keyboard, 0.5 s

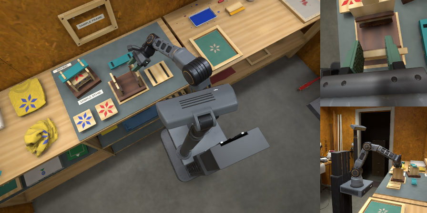R -189 962 596, -70 60 -39, -49 0 87, 39. Base. Camera 1168, -3 94 34, 100 3 0

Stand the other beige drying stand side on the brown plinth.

> a4 f1 s3 x14
